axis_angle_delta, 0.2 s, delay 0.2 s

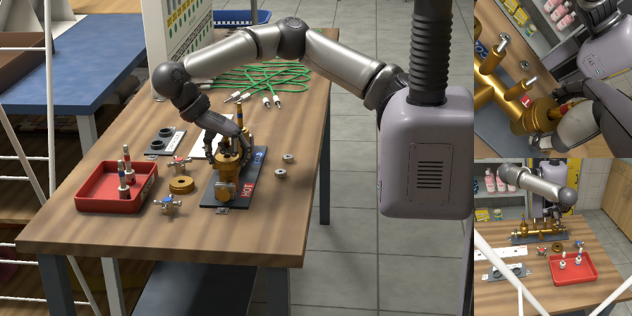R 425 -71 878, 0 0 -100, -100 -2 0, 49, tips 13 8 104, 20 71 105, 5 71 105, -9 34 56. Base. Camera 168 1147 1495, 17 -88 -44, -99 -16 -6

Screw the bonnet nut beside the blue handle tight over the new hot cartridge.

position: 0.0 -0.1 0.0; rotation: -0.75 -0.57 -0.33 0.2; gripper: 3.2; thumb: 0.2 2.5 -0.4; index: -0.1 -1.1 -0.1; middle: 0.0 -1.1 -0.2; ring: 0.0 0.0 -0.3
base: 0.0 0.0 0.0
